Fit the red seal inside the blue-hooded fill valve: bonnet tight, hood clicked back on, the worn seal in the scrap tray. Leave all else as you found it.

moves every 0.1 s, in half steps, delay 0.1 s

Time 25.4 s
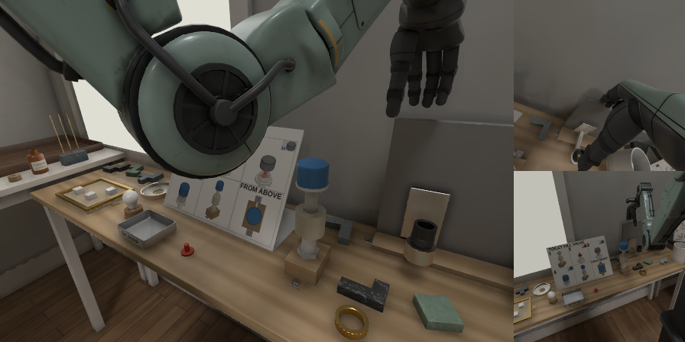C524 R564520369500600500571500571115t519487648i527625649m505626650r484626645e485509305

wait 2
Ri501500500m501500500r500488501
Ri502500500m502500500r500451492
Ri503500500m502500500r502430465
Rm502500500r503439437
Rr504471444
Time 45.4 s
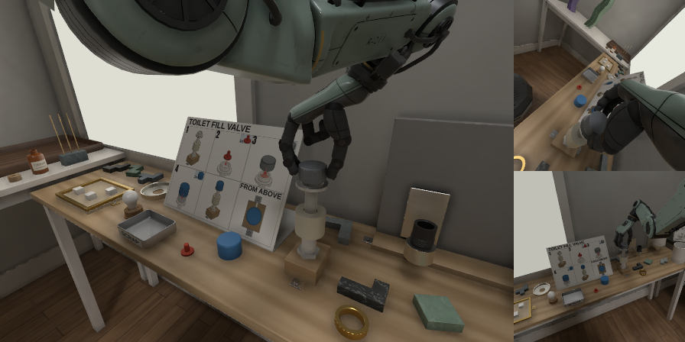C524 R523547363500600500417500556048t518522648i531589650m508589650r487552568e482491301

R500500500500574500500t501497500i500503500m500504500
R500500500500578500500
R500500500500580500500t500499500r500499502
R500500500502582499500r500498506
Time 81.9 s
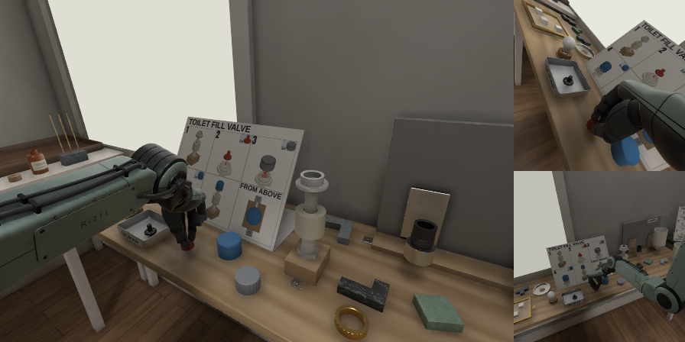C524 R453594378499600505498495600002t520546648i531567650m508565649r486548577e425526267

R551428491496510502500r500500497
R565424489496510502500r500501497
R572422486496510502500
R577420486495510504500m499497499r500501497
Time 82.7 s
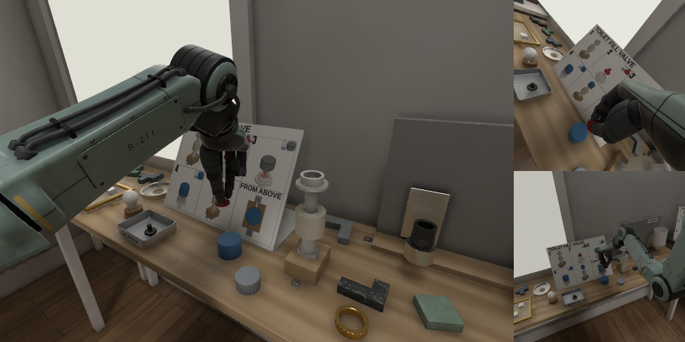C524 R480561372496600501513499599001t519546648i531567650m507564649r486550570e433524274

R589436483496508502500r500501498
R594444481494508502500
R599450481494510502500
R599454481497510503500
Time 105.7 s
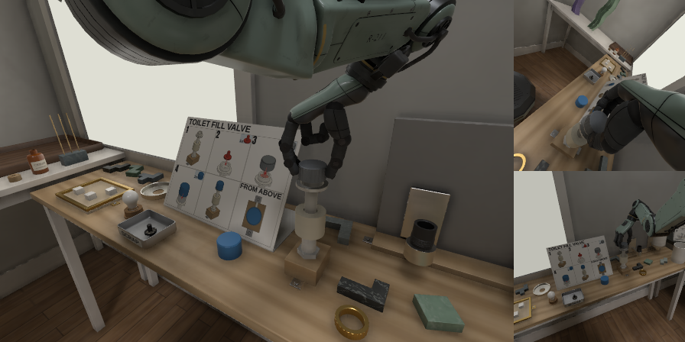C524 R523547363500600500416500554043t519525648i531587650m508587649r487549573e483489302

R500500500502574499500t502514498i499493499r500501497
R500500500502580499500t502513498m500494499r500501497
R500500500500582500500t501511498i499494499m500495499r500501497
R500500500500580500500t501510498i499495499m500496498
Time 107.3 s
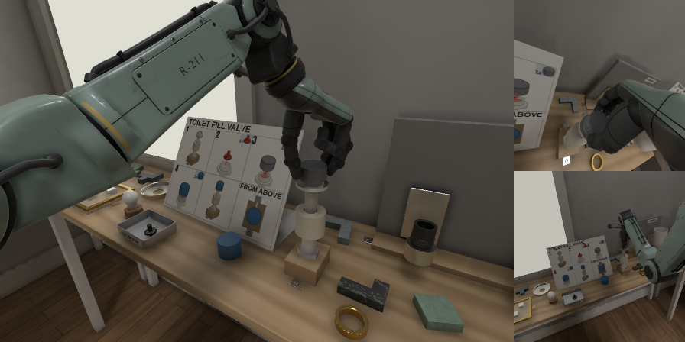C524 R522547363500600500595500531044t520524649i531588650m508587650r487552568e444519285

R500500500500576500500
R500498500498578501500
R500498500498580501500
R502498499498580501500t501508499i499496499m499497499
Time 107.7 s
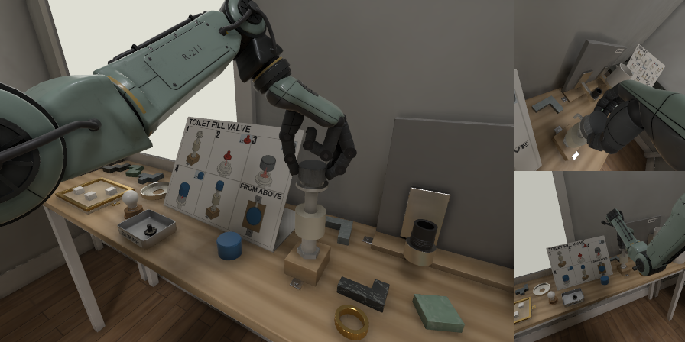C524 R522547363500600501596500473044t519524649i531588650m508587650r487552568e446514296

R500498500498564501500t500503500i500499500m500499500
R500498500498540501500t501500500i500501500m500501500
R502498499500506500500t500499500
R500500500500474500500i500501500m500501500
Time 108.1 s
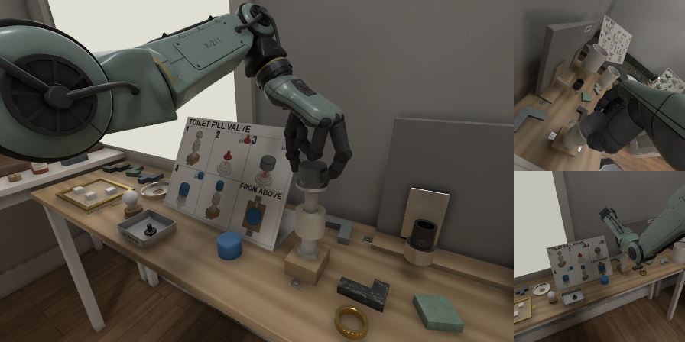C524 R523547364500600500578500437047t519522649i531589650m508588650r487552568e451507307

R500502500500446500500t500499500i500501500m500501500
R499502498500426500500t500497500i500503500m500503500
R499500498500418500500i500503500m500504500
R500500500500420500500m500503500
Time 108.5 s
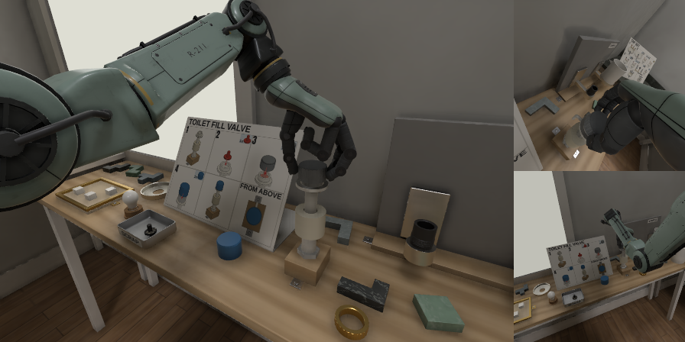C524 R523547363500600499597500477051t519520649i531591650m508590650r487552568e447513299

R500500500503422501500r500498504
R500500500503424501500i500501500r500497507
R499500498502428499500r500497508
R500500500502430499500r500499507
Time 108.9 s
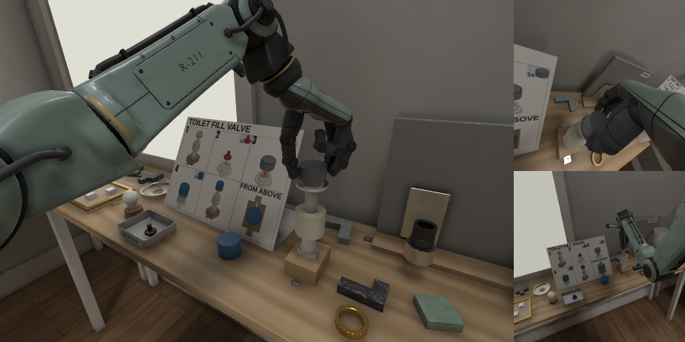C524 R523547363500600499594501534054t519519649i531592650m508593650r487549573e445518287

R500502500503430501500r500500505
R500500500503430501500t500501500r500500503
R500500500503430501500
R500498500503430501500
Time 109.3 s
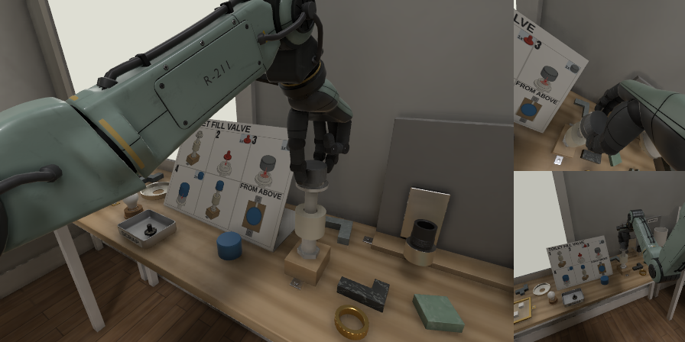C524 R522548363500600499563500577054t519519649i531593650m508593650r487549579e447519282

R500498500501430502500
R500500500501430502500
R501500502501428502500
R500500500501422502500
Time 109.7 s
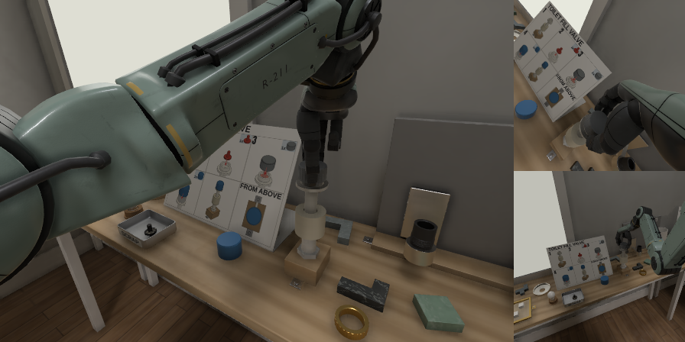C524 R522548363501600500515500599054t519520649i531593650m508593650r487549579e455516283

R502498499501420502500
R500498500501418502500
R500498500499416503500
R501498502499418503500
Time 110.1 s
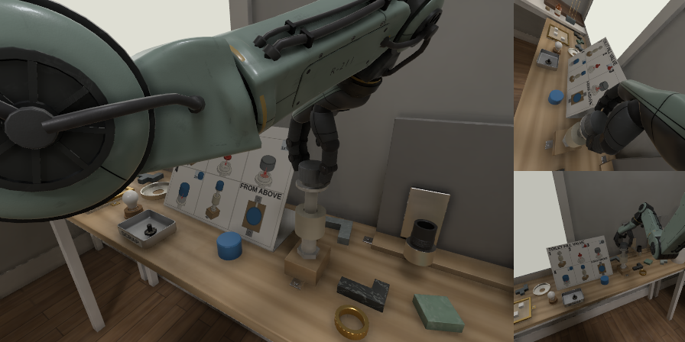C524 R522548363501600500456500590054t519520649i531593650m508593650r487549579e469507289

R501498502499424503500
R500498500500428500500
R498496501500434500500t500503500i500497500m500497500
R498496501498448501500t500505500i500495500m500495500
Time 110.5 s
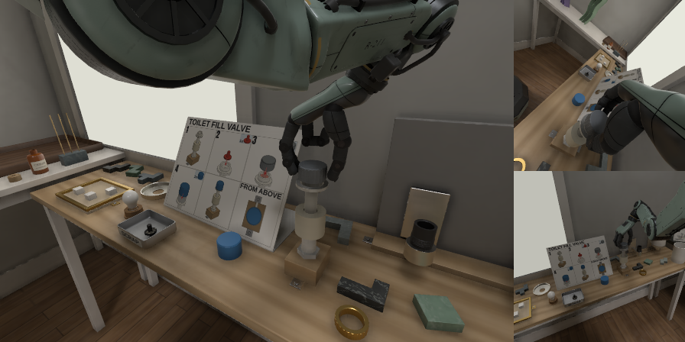C524 R523548363501600501414500551054t519520649i531593650m508593650r487549579e481493300

R500498500498468501500t500505500i500495500m500494500
R500500500500500500500t500502500i500499500m500499500
R499500498500532500500t500510498i499496499m500496498r500500499
R499500498500554500500t501520496i499492499m500491497r500500496
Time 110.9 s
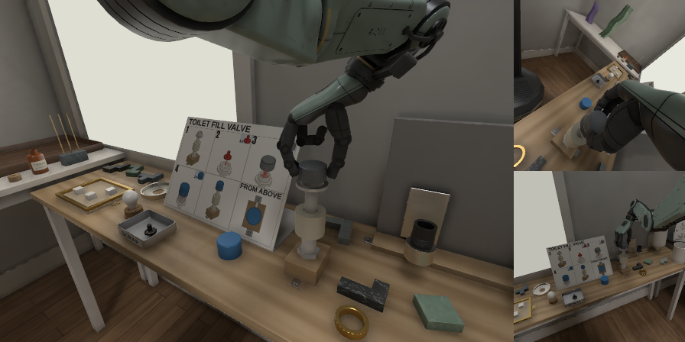C524 R523547364500600500408500539047t519523649i531589650m508589650r487549579e485485305

R500500500500566500500t502523494i499490498m499489496
R500498500500570500500t503521495r500500496
R498498501500576500500t503520496i499490498m499488497r500500497
R498498501502582499500t502518496m500489497r500500497
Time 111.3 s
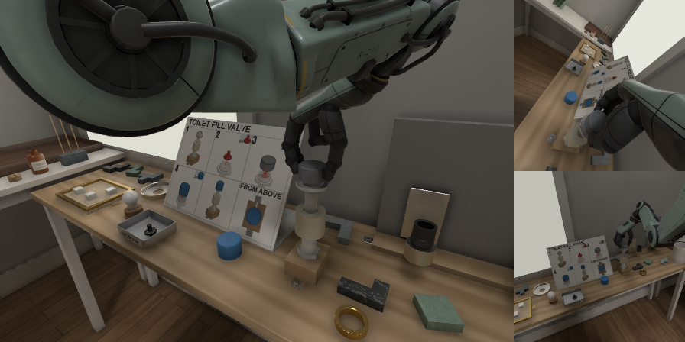C524 R523548363500600499438501579043t519526648i531587650m508588649r487549575e477499296

R498498501502582499500t502517497i499491499m500491498r500501497
R498498501502580499500t502516497i499493499m500492498r500501497
R498498501500580500500t502514498i499494499m500493499r500501497
R500500500499578498500t502512498i499495499m500494499r500501497
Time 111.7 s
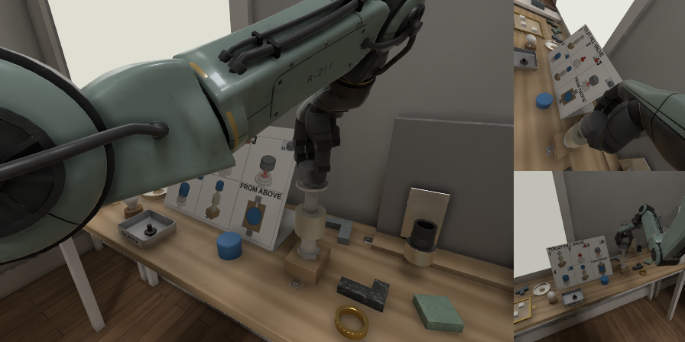C524 R523548363499600500496500600043t519525649i531587650m508587650r487550571e463511286

R500500500499572498500t502511498m500495499
R498498501499570498500t502510499i499496500r500501498
R498498501499570498500t501509499m501496499r499502499
R500500500499570498500i499496499
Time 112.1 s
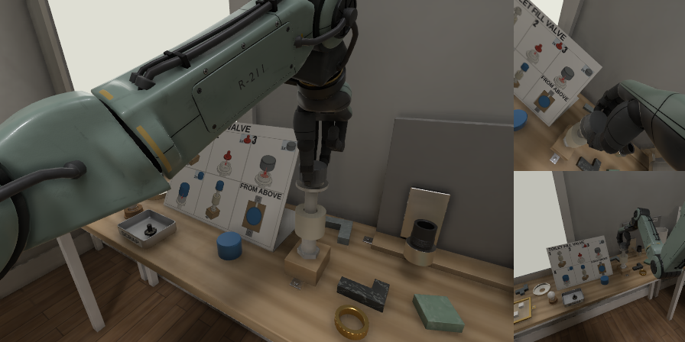C524 R523547363499600500549500587044t519524649i531587650m508588650r487551568e452518282

R500500500499568498500t502508499i499497499
R498500501499568498500t502506499i499498499m500497499
R501500502497570499500r500499501
R501500502497570499500t502507499i499497499m500496499
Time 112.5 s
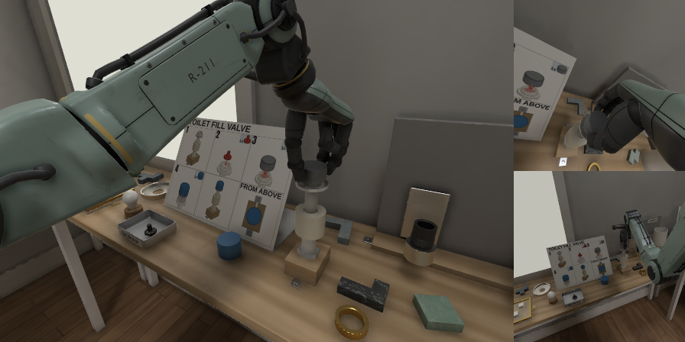C524 R522548363500600501586500550045t519524649i531588650m508588650r486552568e445520283

R501498502497570499500t501510499i499496500
R499498503497572499500t501513497i499494499m500494498
R501498502497574499500t502514497r500500499
R501498502498578501500t502513498
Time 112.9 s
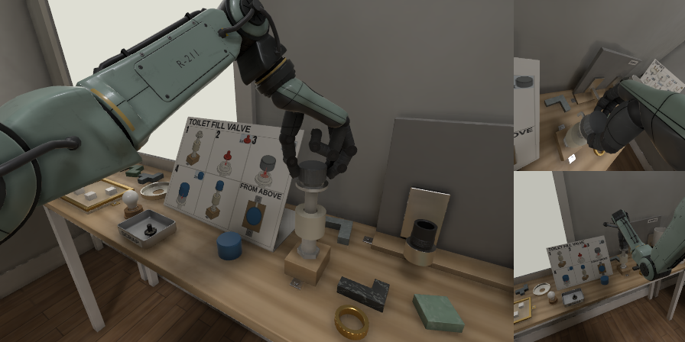C524 R522548363500600501600500498044t519524649i531587650m508588650r486551569e445517291

R501498502498582501500i499495499m500495499
R501498502496576502500t501508499i500497499m500497499
R500498500496558502500t500501500i500499500m500499500r500500501
R500498500498532501500t500499500i500501500m500501500
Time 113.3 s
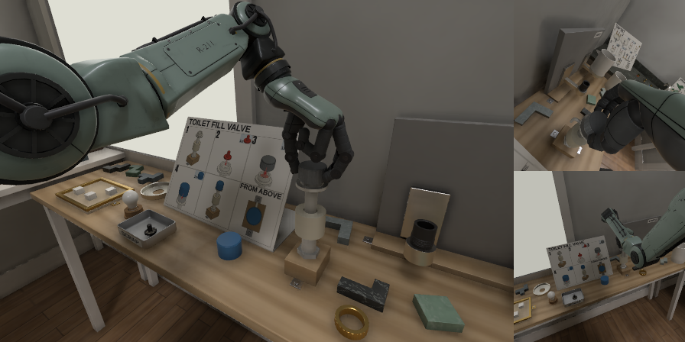C524 R522548363500600501583501444045t518524649i531587650m508588650r486551568e449509304

R500498500498498501500
R500500500498464501500t501499500i500501500m500501500
R499500498498438501500i500501500m500501500
R499500498500422500500t500496500i500504500m500503500
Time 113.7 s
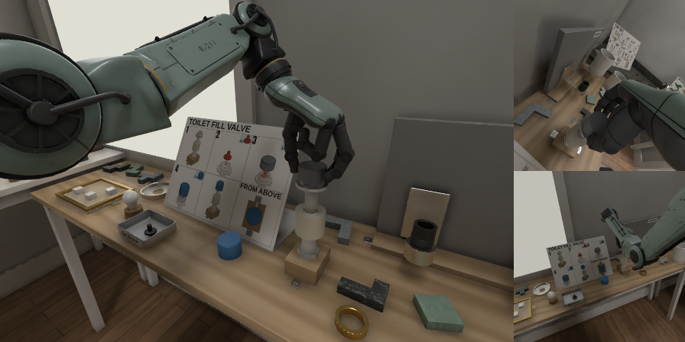C524 R523548364500600500588500453048t519522649i531588650m508589650r486551569e450509304

R499502498500420500500i500503500
R499502498500422500500t500498500i500503500r500499501
R500500500502424499500m500501500r500498505
R500500500502428499500r500499506
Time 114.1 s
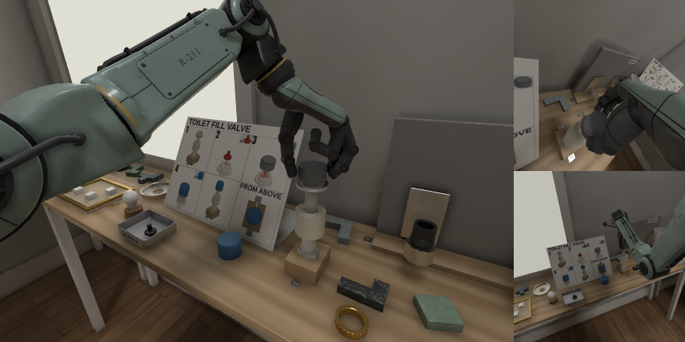C524 R522548363500600499599500510054t519519649i531592650m508592650r486551569e445517292

R500502500500430500500r501499507
R500502500500430500500r501499506
R500500500503430501500t501501500
R502500499503430501500r500499503
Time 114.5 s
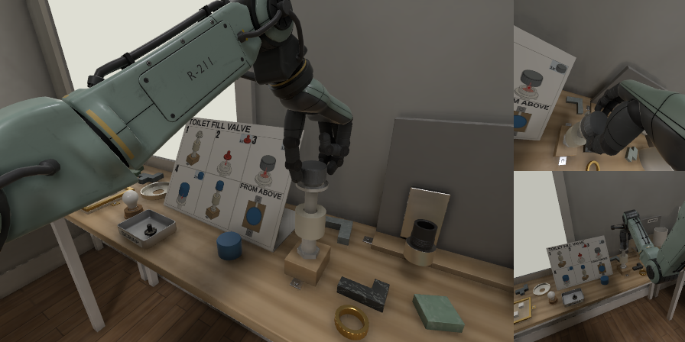C524 R522548364500600499580500560054t519519649i531592650m508592650r487549578e445519284

R501500497501430502500
R500500500501430502500
R500500500501428502500
R500500500501428502500
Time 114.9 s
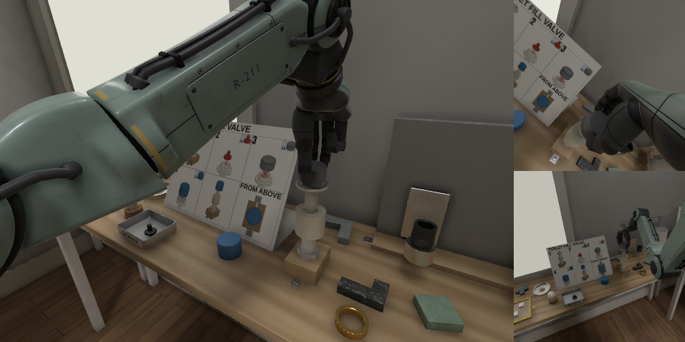C524 R522548363500600499539500592054t520520649i531592650m508592650r487548580e451518282

R500500500501426502500
R502500499501422502500
R502500499501418502500
R501500502501416502500
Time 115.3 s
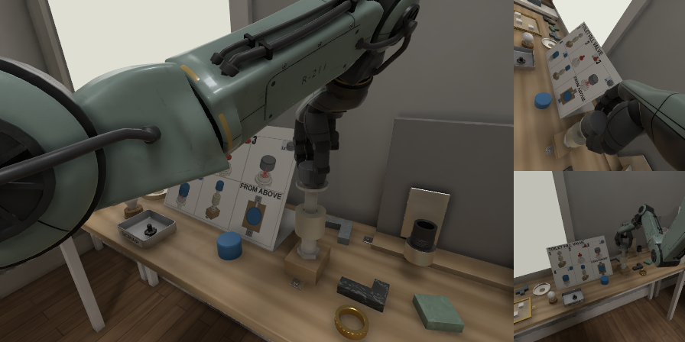C524 R523548363500600500483500598054t520520649i531592650m508592650r487548580e462512286

R500498500500416500500
R500498500498420501500
R500498500499426503500
R500498500499430503500
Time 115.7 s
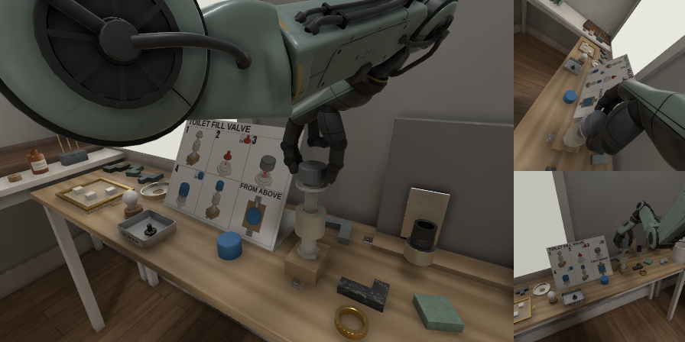C524 R523548363501600500429501570054t520520649i531592650m508592650r487548580e476500295

R500498500498438501500t500503500i500498500m500497500
R498496501500450500500t500505500i500495500m500495500
R498496501500466500500t500505500m500495500
R500498500498484501500t500504500i500496500m500496500
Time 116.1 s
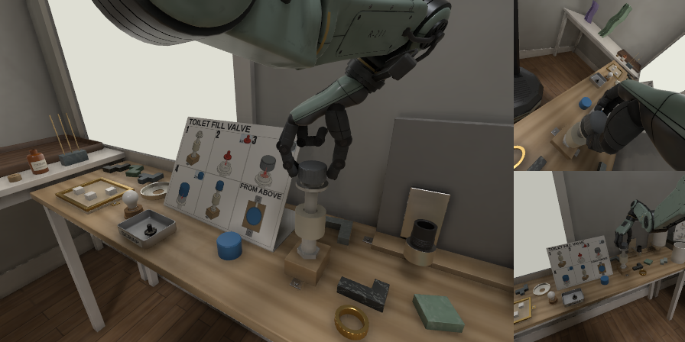C524 R523548363500600501406500534048t520522649i531589650m508589650r487548580e485486305

Rt500509499m500497499r500501499
R499500498500500500500t501520495i499492498m500492497r500500497
Rt502526494i499489498m500489496r500500496
Rt501521495i499490498m500490497
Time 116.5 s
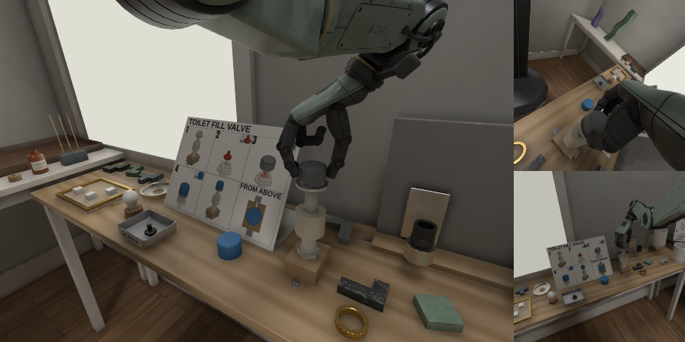C524 R523548363500600500405500530044t520525649i531588650m508587650r487548578e486482307

R498498501500506500500i499490498r500500496
R498498501500520500500t501518497
R498498501500536500500t502517497i499491499m500491498r500500497
R500498500500554500500t502516497i499492499m499492498r500501497
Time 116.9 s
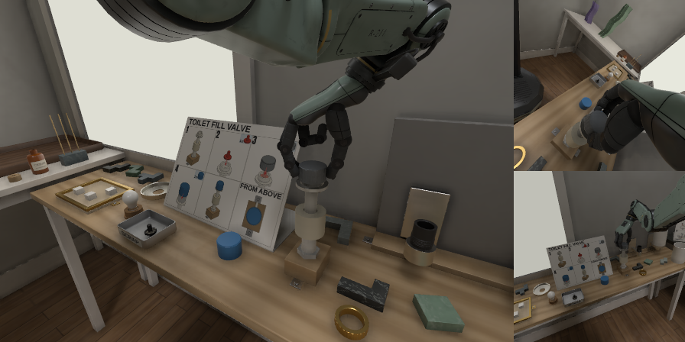C524 R523548363500600500408500540044t519525649i531587649m508587649r487548573e485485305

R500500500500564500500t502515497i499493499m499493498r500501497
R499500498502568499500t501513498i499494499m500494499r500501497
R500500500502576499500t501512498i499495499m500495499r500501497
R500500500500582500500t501511498
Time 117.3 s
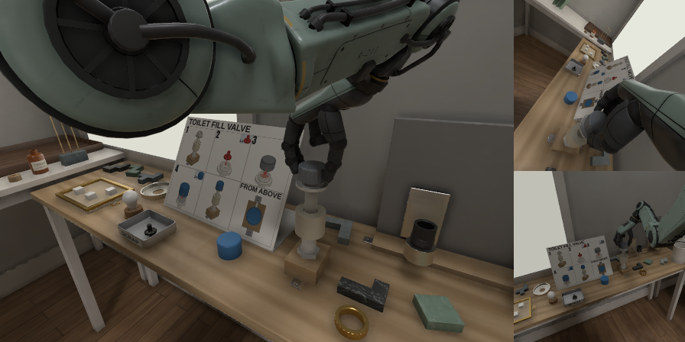C524 R523548363500600500438500579044t520524649i531588650m508587650r487549570e477499295

R500500500500582500500t501510498i499496499r500502498
R500500500500580500500m500495499
R500500500500580500500
R500500500499576498500t501513498i499494499m500494498
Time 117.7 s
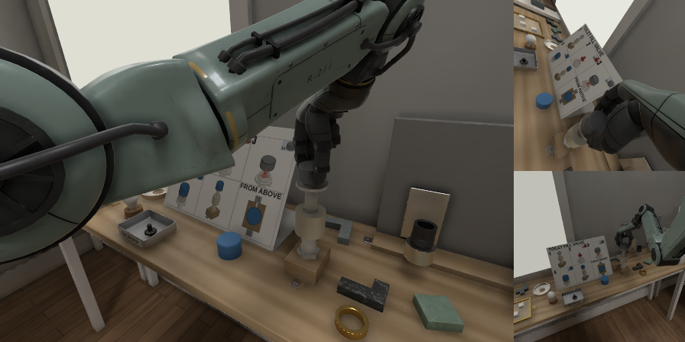C524 R523548363499600500496500600045t520524649i531588650m508587650r487551567e463511286

R498498501499572498500t501514498
R500498500499570498500
R500498500500570500500
R500498500500570500500
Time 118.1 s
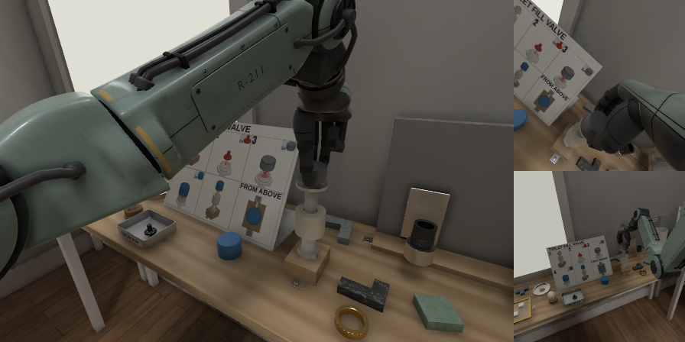C524 R523548363499600500549501587044t520524649i531588650m508587650r487552567e451518282

R500500500499568498500
R500498500499568498500
R500498500499570498500t500512498
R501498502499570498500
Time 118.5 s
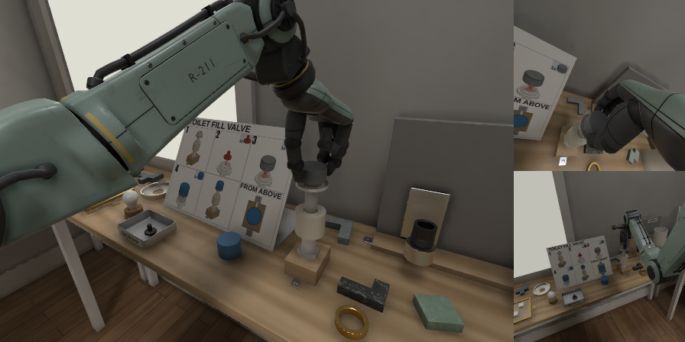C524 R522548363500600500587500550044t520524649i531588650m508587650r487552567e445519283

R501498502500570500500
R500498500498572501500i500495499m500495499
R500498500498574501500
R500498500498578501500
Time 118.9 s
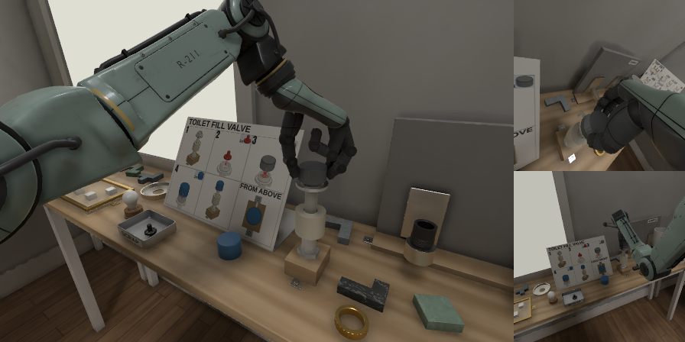C524 R522548363500600500600500498044t519524649i531588650m508587650r487552567e445517291

R500498500498582501500
R502498499498576501500t501507499i499497500m500497499
R502498499498558501500t500501500i500499500m500499500
R500498500498530501500t500499500i500501500m500501500
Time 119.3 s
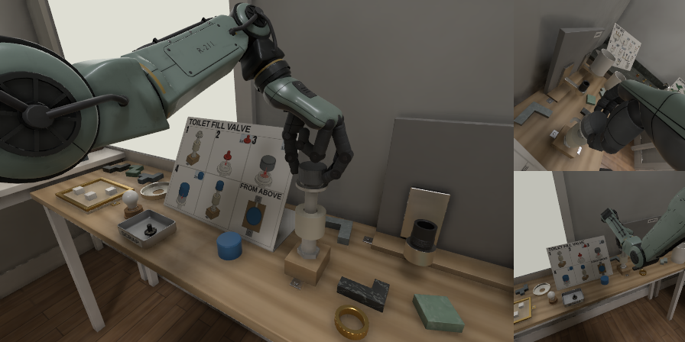C524 R523548364500600500583500444045t519524649i531588650m508587650r487552567e449509304

R500500500498496501500
R499500498501466502500t501500500i500501500m500501500
R499502498501438502500t501499500i500502500m500501500
R499502498500422500500t500496500i500504500m500504500
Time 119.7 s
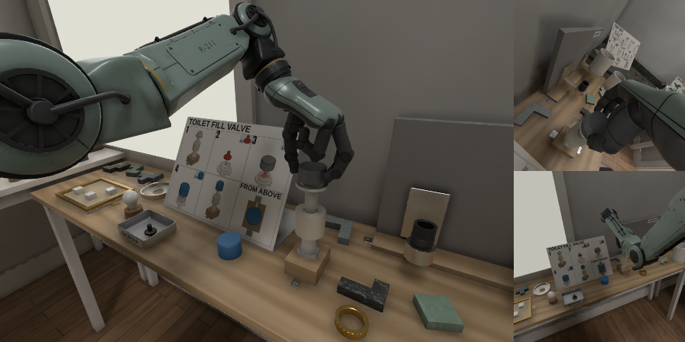C524 R523548364500600500588500453048t519522649i531589650m508589650r487552567e450509305

R499500498500420500500t500496500i500503500m500504500
R499500498500422500500t500498500i500501500
R500502500502424499500r500498505
R500502500503428501500i499500500r500497507
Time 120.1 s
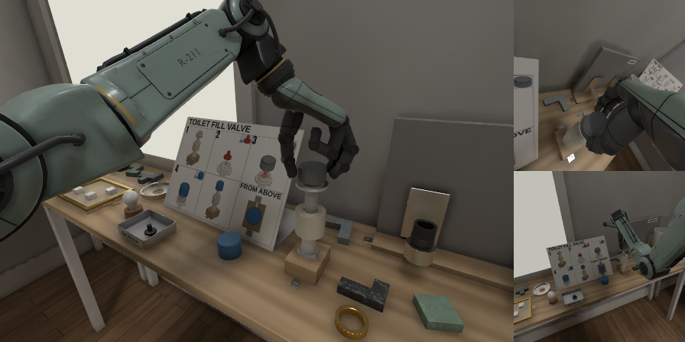C524 R523548363500600499599500511055t519519649i531592650m508593650r487552567e445517292

R500502500503430501500t501501500i500501500r500498509
R500502500502430499500i500501500r500499507
R499500498500430500500r500500505
R500500500501430502500
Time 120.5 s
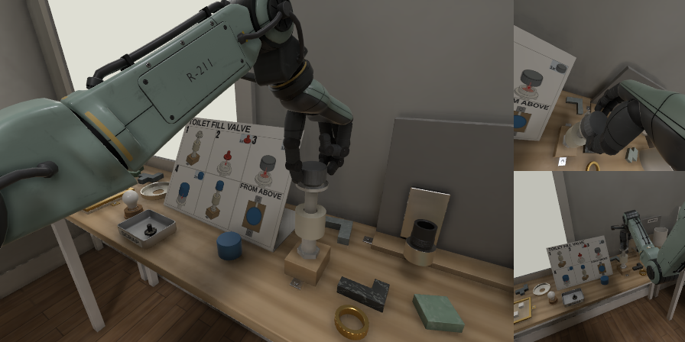C524 R523548363501600499580500560055t519519649i531593650m508593650r487549577e445519284

R500500500501430502500
R500500500501430502500r500500501
R500500500502430504500
R500500500502430504500
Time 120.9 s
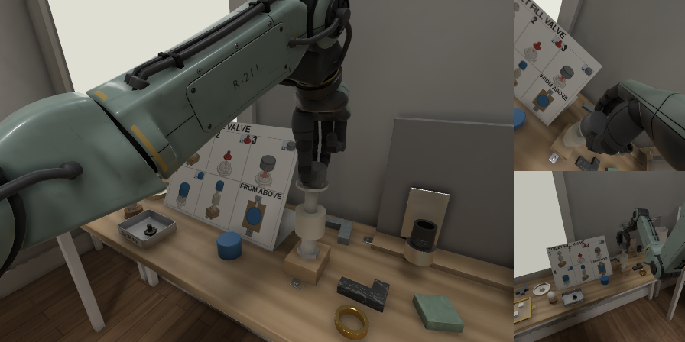C524 R522548363501600499538501592055t519519649i531593650m508593650r487549579e451518282

R500500500501426502500
R500500500501422502500
R502500499501420502500
R500500500501418502500
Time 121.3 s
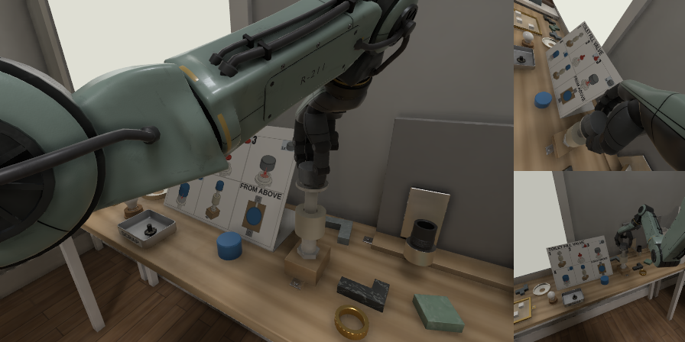C524 R523548363501600500483501598055t519519649i531593650m508593650r487549580e462512286

R500498500499416503500
R500498500499420503500
R500498500499426503500
R498498501499430503500
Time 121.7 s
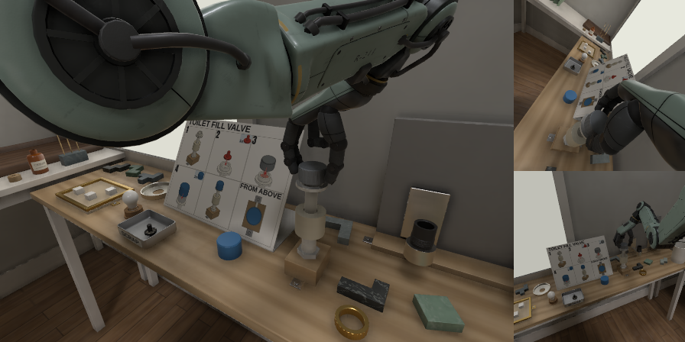C524 R523548363501600500429501571055t519519649i531593650m508593650r487549580e476500295

R498496501499436503500t500503500i500498500m500496500
R498496501500450500500t500505500i500495500m500494500
R500498500500472500500t500505500
R500498500498504501500t500505500i500495500m500495500
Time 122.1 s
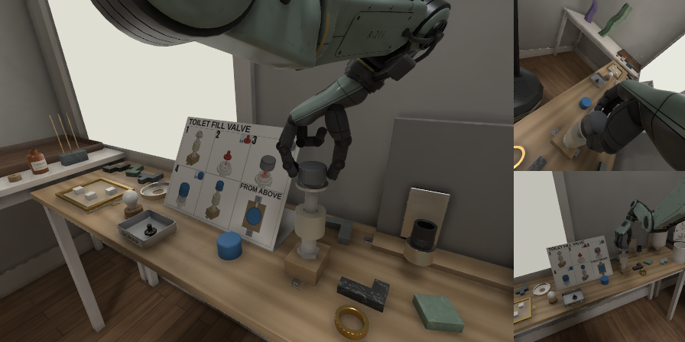C524 R522548364500600501406500535048t520522649i531589650m508589650r487549580e485486305

R499498498498532501500t500503499i500499500m500497499
R499500498500554500500t501517497i499493499m500491497r500500498
R500500500502564499500t503530492i498487497m499485494r500500496
R500500500502570499500t503532492i498486497m499484495
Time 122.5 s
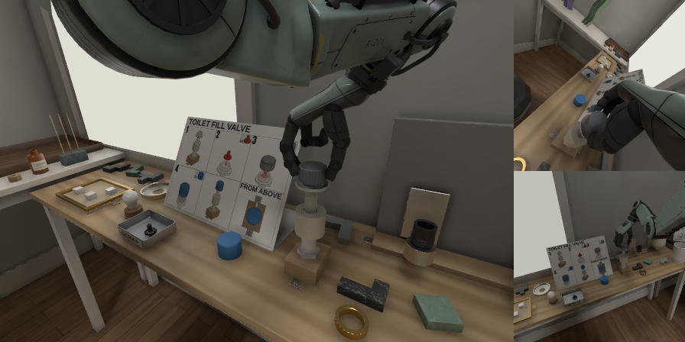C524 R523548363500600500420500559044t519524649i531587650m508588650r487549579e482491301

R500500500500576500500i498485497m499483495r500500496
R500500500500580500500t503528493i499486497m500485495r500500497
R500500500500580500500t503526494i499488498m500486496r500500497
R500500500502580499500t503523495i499490498m500488496r500501497
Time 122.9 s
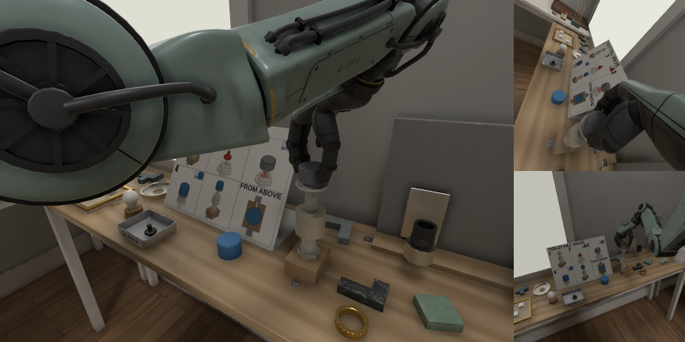C524 R523548363500600499465500594043t519525649i531586650m508587650r487549574e470506290

R500500500502580499500t503520496i498491499m500489497r500501497
R500500500499576498500t502518496i498492498m500490497r500501497
R498500501499574498500t502516497i498493499m500491498r500501497
R498500501500572500500t501515497r500501497
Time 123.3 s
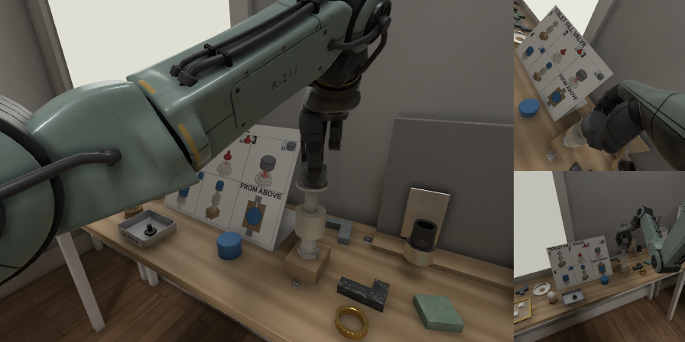C524 R523548363500600500524500597043t520525649i531587650m508587650r487550570e457515283

R500500500500568500500i499493499
R500500500499566498500r500501499
R498500501499568498500m500492497
R498500501499568498500t501514498
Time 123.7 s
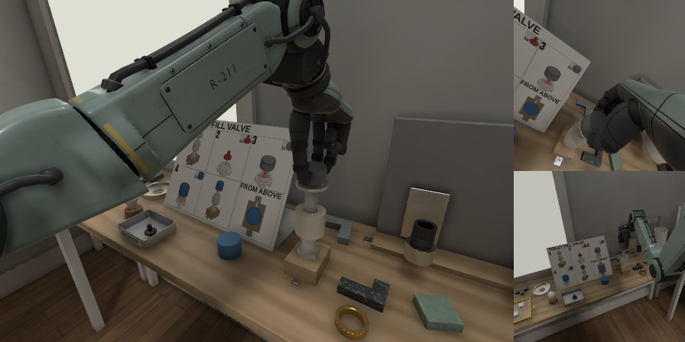C524 R523548363500600500570500572044t520524649i531587650m508587650r487551568e448519282

R500500500498568501500
R500500500498570501500
R500500500497572499500t503515497
R500500500497572499500
